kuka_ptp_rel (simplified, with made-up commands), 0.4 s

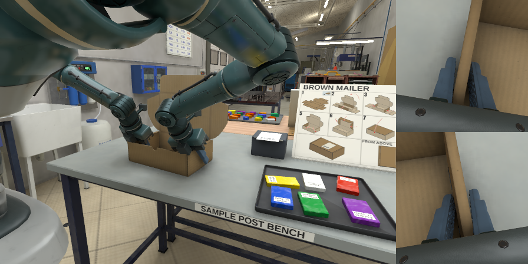R joints 75 19 -112 95 36 -77 94, 506 -94 889, 56 -21 -80, -6 -98 21, 20. L joints 78 31 -115 98 35 -62 86, 522 151 886, 56 9 -82, -6 -99 -15, 18. Torso joints 495. Base. Camera -108 -389 1157, 87 43 -25, 45 -89 0

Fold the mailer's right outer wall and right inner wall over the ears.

R: PTP_REL {A1 1.93, A2 1.56, A3 2.34, A4 3.89, A5 1.52, A6 -1.14, A7 -0.39}
R: GRIP(21.2)
L: PTP_REL {A1 1.21, A2 0.55, A3 1.07, A4 0.97, A5 2.96, A6 0.64, A7 -1.74}
L: GRIP(13.8)
